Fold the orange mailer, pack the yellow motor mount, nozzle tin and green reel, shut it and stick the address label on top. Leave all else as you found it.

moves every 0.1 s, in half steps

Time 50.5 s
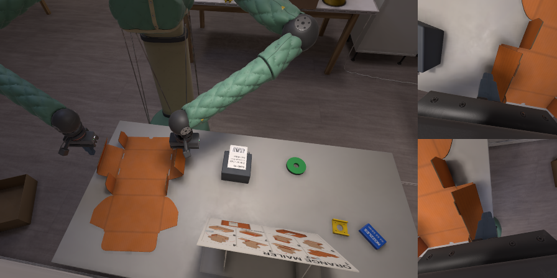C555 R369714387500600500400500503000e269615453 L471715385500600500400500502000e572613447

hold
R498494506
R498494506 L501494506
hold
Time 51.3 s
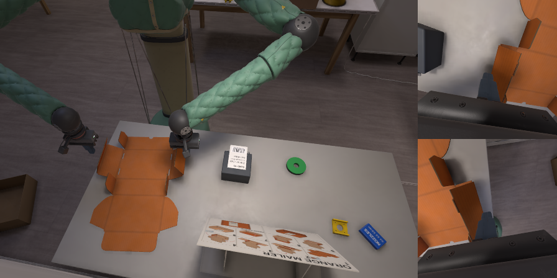C555 R368714389500600500400500506004e268615454 L471714384500600500400500506003e572613447

R488490541498522499500 L497476470500526500500
R486488549498528499500 L497472463498532499500
R484488553498532499500 L496470458498536499500
R484488555498534499500e478500523 L496470458500538500540e468486472
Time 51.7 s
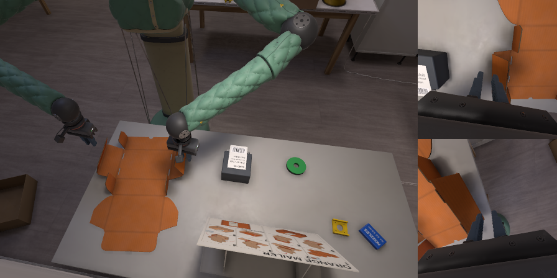C555 R365712399501600498404501526020e262615460 L470708375500600500405500530030e569610444

R486488557501534498500 L492472457500540500540e465484467
R491488553501534498540 L487476461500538500540
R499492552498536499540 L476486465500538500540
R511492545498534499540 L467490471500538500528
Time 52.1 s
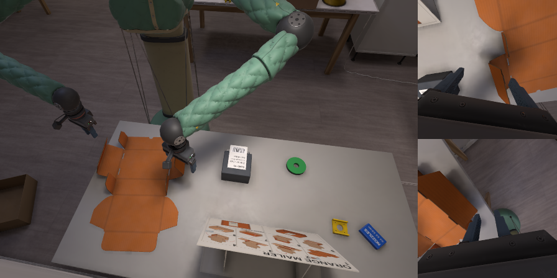C555 R364710410501600497413502550041e257616466 L467705367500600501417500555108e564607439

R521494543498534499540 L459496475498538499500
R529494538498534499538 L455500477498538499500
R533496539498534499500 L452502477500538500500
R534496538500534500500 L455500477500538500500e442508465
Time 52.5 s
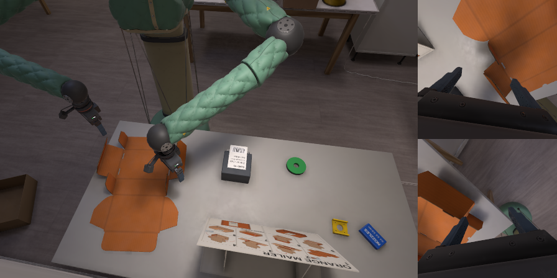C555 R370710418501600496429504570090e257619467 L457705361500600501435500576108e556608433

R536496536500534500500 L452500477499538502500e442504465
R534496535498534499500 L454500479499538502500
R534498538500534497500e517520487 L453504480500538500500
R537496534498534499500 L451504479500536500500
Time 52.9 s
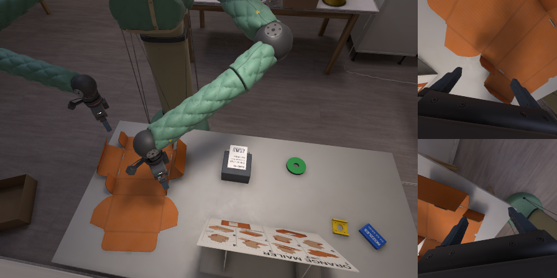C555 R377709425501600496448505586090e259623466 L447706356500600501459500591108e546608427

R543500529498534499500 L442514485500536500500
R549508518498534499500 L436528493498534499500
R560514502498532499500 L426540500497532500500
R571520490498534499500 L416550506499532502500e411540472
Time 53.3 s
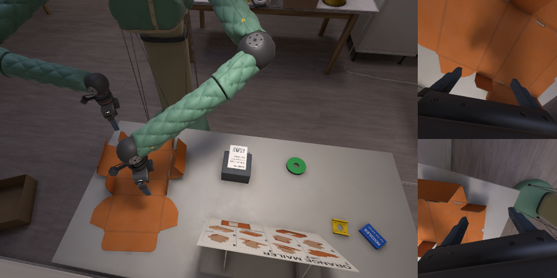C555 R388712427501600494471506595090e266630461 L432713355500600500483500598108e533613422

R580528479498534499500 L418556507500530500500e408544477
R586530474498534499500 L420558508500526500500e410544481
R582534473498530499500 L436564510500520500500e419548488
R569538476498524499500 L454564509499512502500e430552494
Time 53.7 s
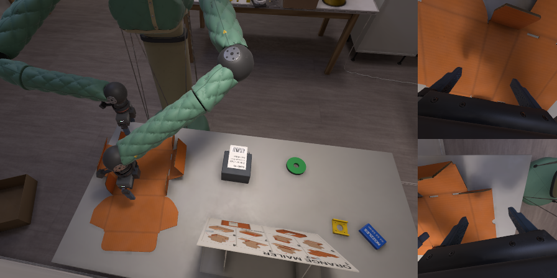C555 R404719421500600494494506600090e282640451 L417727356501600501500499600108e517620418

R557542480498518499500 L469558505499506502500e441550499
R543546485498512499500 L482554504e453546503
R528548488 L490546503e462540504
R518548493500502500500 L495536504
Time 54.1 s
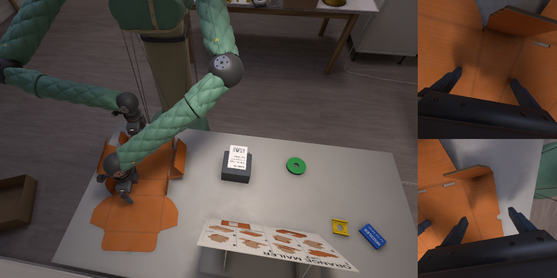C555 R412729418500600493501507600090e292648449 L413738356500600501502499600108e510628418

R512538494 L499524502
R510530497 L502518504
R506518499 L502520504
R501506498
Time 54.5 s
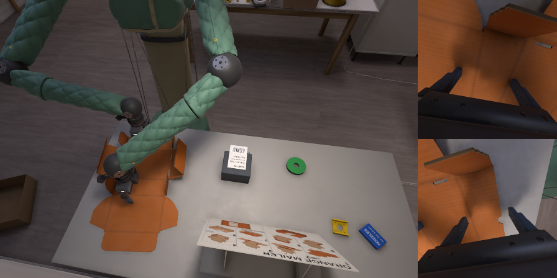C555 R414735417500600494502506600090e295651449 L413739356500600500502500600108e508629418

hold
hold
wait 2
R501498498
hold
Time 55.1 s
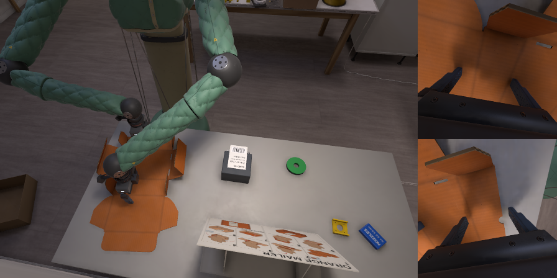C555 R414735417500600493502507600090e295651449 L413739356500600500502500600108e508629418

R501498498
hold
hold
hold
R498508499
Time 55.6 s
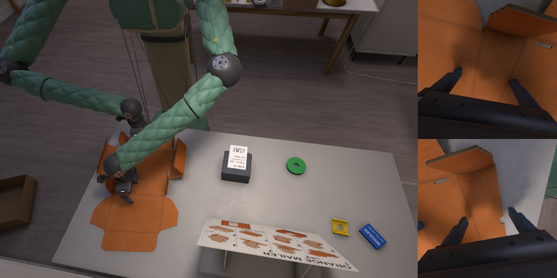C555 R414735416500600493502507600090e295651448 L413739356500600500502500600108e508629418

R498518496
R499516494
R501508491
R501500486
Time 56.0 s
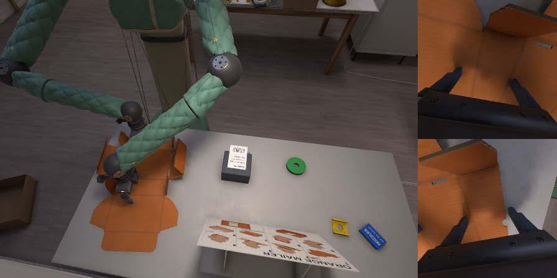C555 R414738415500600494501506600091e296652449 L413739356500600500502500600108e508629418

R500498480
R501494486497500500500
R500488490
R501480491
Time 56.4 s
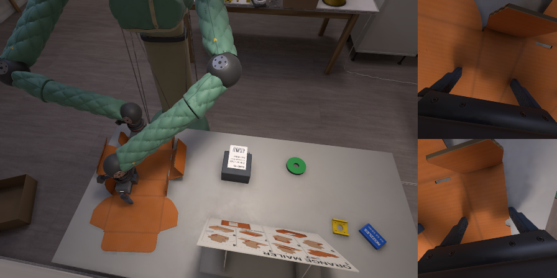C555 R414738413500600494501506600092e296651448 L412739356500600500502500600108e508629418

R500474490
R499468487 L502520507500500500500
R500462483
R500458476
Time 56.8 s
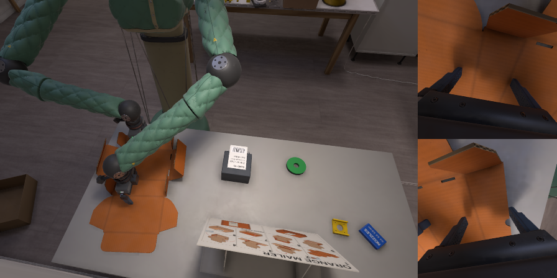C555 R414732412500600495501505600092e296649447 L412739355500600500502500600108e508629418

R499458467
R499460457496500499507
R499466460
R501482488
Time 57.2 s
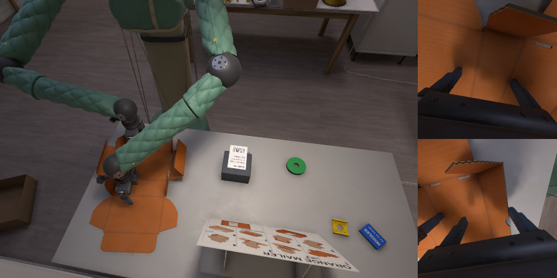C555 R414724406500600496501504600091e296645445 L412739355500600500502500600108e508629418

R500500520
R501520546
R501534553e500520510
R501548536
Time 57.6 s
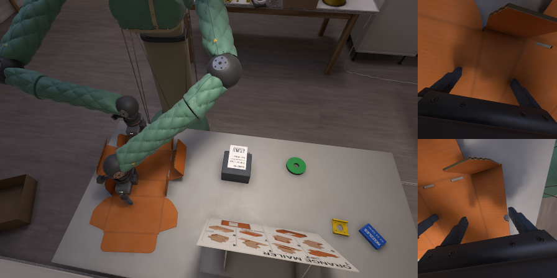C555 R414728413500600493501507600090e294647446 L412739355500600500502500600108e508629418

R502550514
R501536498
R501514488
R500492483
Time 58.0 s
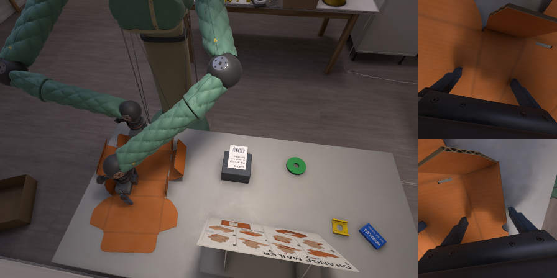C555 R414736413500600493501507600090e295650448 L412739355500600500502500600108e508629418

R500476480
R501466478
R500464476
R501462468
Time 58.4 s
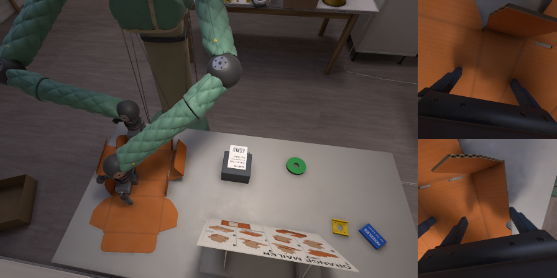C555 R414730409500600494501506600091e295647446 L412739355500600500502500600108e508629418

R500464463
R501470458
R500480456
R501498458500500497500
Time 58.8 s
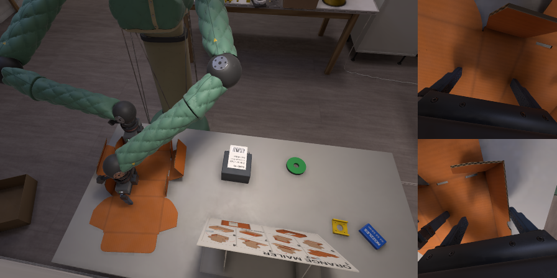C555 R413724401500600494501506600091e296644443 L412739355500600500502500600108e508629418

R500518466501500491500
R499540477504500488500
R498554486507500488500
R499554494507500488500
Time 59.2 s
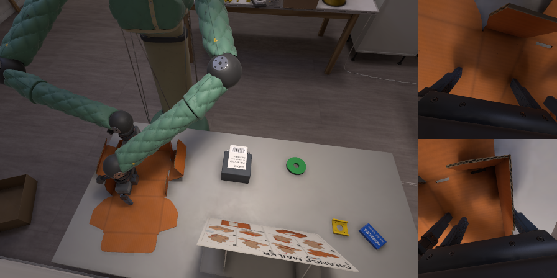C555 R414731396507600498501502600090e297647445 L412739355500600500502500600108e508629418

R500550497508500489500 L503516510
R500542500 L509498509
R502534501504500498500 L517476507
R500528503 L529446504e524472498
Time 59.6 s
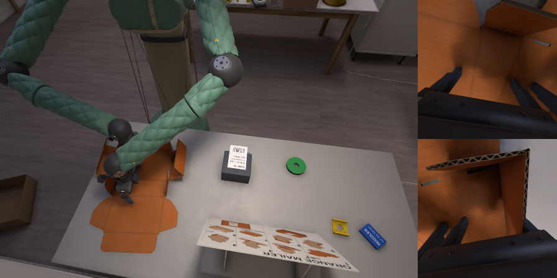C555 R413738396512599501502499600089e297651447 L414738356500600500502500600108e510628418

L539422501500500500477
L553420502
L564432504
L578440505e569464514
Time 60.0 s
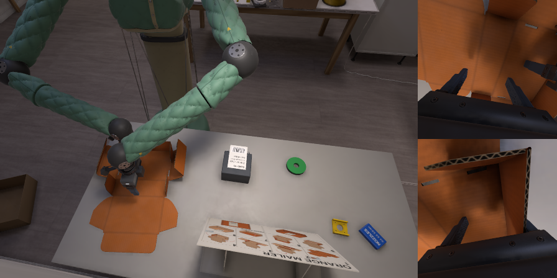C555 R413738396512599499502501600089e297651447 L424722357500600500502500600085e523619419

L586450508e571466517
L589464508e566478521
L585476505e560488524
L572492503e545496520
